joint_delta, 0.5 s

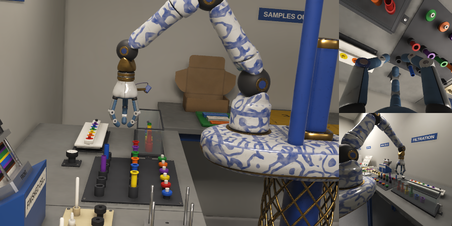R joints -20 30 -26 108 17 47 -106, 500 -13 128, -1 -1 -100, 0 100 -1, 30, tips 0 -23 146, 20 12 146, -20 11 147. Torso joints 568. Base. Camera 450 1570 512, -7 -98 -21, -100 5 7

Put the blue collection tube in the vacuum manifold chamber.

R434592542382512521619500t500501500i501500500m500500500 B500500500
